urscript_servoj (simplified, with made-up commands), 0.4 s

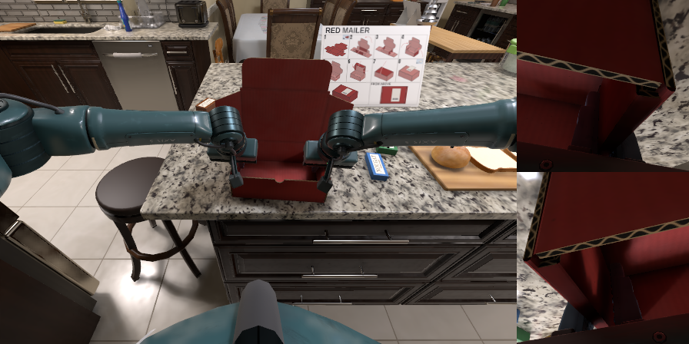R joints 100 37 -114 103 -117 63 -99, 552 -165 950, 49 -5 -87, 9 100 0, 16. L joints 91 22 -102 92 -119 69 -107, 571 56 949, 50 -2 -87, 7 100 2, 9. Torso joints 413. Base. Head 0 43. Camera 112 0 1346, 73 0 -68, 0 -100 0
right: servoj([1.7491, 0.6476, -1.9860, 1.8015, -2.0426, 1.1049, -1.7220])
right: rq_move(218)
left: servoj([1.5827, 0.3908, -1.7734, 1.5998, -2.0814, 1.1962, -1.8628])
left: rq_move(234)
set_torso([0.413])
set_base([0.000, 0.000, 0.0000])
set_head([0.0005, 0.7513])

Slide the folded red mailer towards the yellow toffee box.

right: servoj([1.7306, 0.6552, -1.9953, 1.5805, -1.9375, 0.9766, -1.9945])
right: rq_move(219)
left: servoj([1.5492, 0.1620, -1.7529, 1.2401, -2.0430, 1.1730, -1.9323])
left: rq_move(255)
set_torso([0.414])
